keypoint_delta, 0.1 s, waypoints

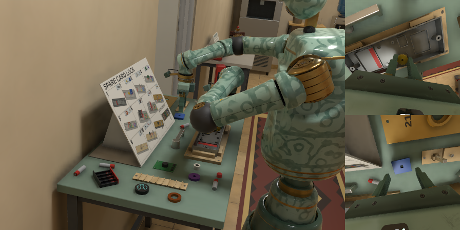R 88 560 1494, -1 100 1, 16 -1 99, 68. L 219 552 1283, -11 99 10, 73 1 68, 26. Base. Camera 613, 3 37 93, 100 -8 0

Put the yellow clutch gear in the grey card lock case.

R499499500 L502507513496499498506500504 B500499500
